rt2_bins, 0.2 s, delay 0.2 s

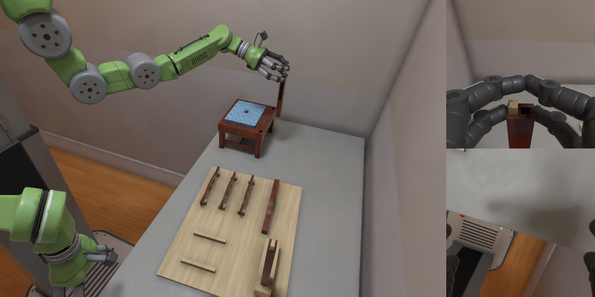R 440 -149 129, 0 1 -100, 39 -92 -1, 126, tips 18 -74 147, 18 74 147, -18 74 147, -18 -74 147. L 615 648 324, 94 5 -33, 5 -100 0, 0, tips 18 8 140, 18 -3 138, -18 -18 146, -18 18 146. Base. Camera 810 -264 735, -33 69 -64, 90 43 0

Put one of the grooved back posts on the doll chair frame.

0 128 128 128 128 128 128 0 128 128 128 128 128 128 128 128 128 128 128 128 117 146 135 128 128 128 222 128 126 127 128 131 127 128 131 127 128 126 127 128 128 128
